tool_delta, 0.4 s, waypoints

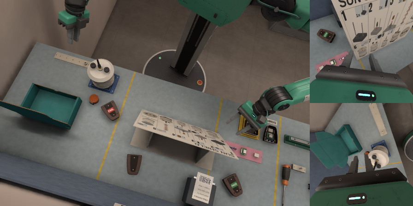R -257 743 513, -24 90 -37, 53 44 72, 20. L 429 827 182, -45 82 -35, -63 -1 78, 50. Base. Camera 1030, 10 94 32, 99 -11 0

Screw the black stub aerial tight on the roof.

R505498499503500500500 L500500500500500500500 B500500500
